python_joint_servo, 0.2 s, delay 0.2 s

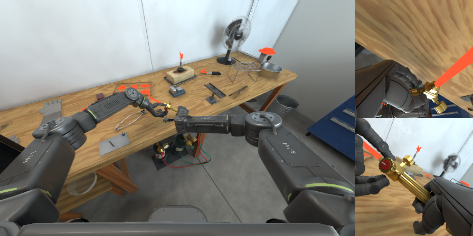R joints 72 17 -104 84 5 -66 120, 631 -3 828, 44 18 -88, 88 -26 39, 0, tips -8 21 100, 16 27 69, 8 29 53, -8 26 54, -16 25 56. L joints 68 32 -79 63 122 -59 137, 624 69 883, 36 -93 -13, 42 4 91, 21, tips 19 -23 103, 19 -55 104, 7 -58 105, -9 -35 48, -19 -34 43. Torso joints 694. Base. Head 0 49. Camera 134 1 1362, 66 0 -75, 0 -100 0
right.servo_j([1.251, 0.291, -1.819, 1.469, 0.095, -1.159, 2.091])
right.gripper.move(0.000)
right.move_thumb(-0.008, 0.021, 0.100)
right.move_index(0.016, 0.027, 0.069)
right.move_middle(0.008, 0.029, 0.053)
right.move_ring(-0.008, 0.026, 0.054)
right.move_little(-0.016, 0.025, 0.056)
left.servo_j([1.184, 0.565, -1.376, 1.106, 2.126, -1.028, 2.388])
left.gripper.move(0.021)
left.move_thumb(0.019, -0.023, 0.103)
left.move_index(0.019, -0.055, 0.104)
left.move_middle(0.007, -0.058, 0.105)
left.move_ring(-0.009, -0.035, 0.048)
left.move_little(-0.019, -0.034, 0.043)
torso.move(0.694)
base.move(0.000, 0.000, 0.000)
head.move(0.001, 0.849)

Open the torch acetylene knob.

right.servo_j([1.253, 0.294, -1.818, 1.474, 0.097, -1.161, 2.091])
right.move_index(0.016, 0.025, 0.066)
right.move_middle(0.008, 0.031, 0.052)
right.move_ring(-0.009, 0.031, 0.054)
right.move_little(-0.014, 0.025, 0.054)
left.servo_j([1.184, 0.566, -1.376, 1.108, 2.126, -1.027, 2.389])
left.gripper.move(0.069)
left.move_thumb(0.013, 0.002, 0.105)
left.move_index(0.020, -0.080, 0.106)
left.move_middle(0.006, -0.081, 0.105)
left.move_ring(-0.009, -0.034, 0.053)
left.move_little(-0.017, -0.033, 0.047)
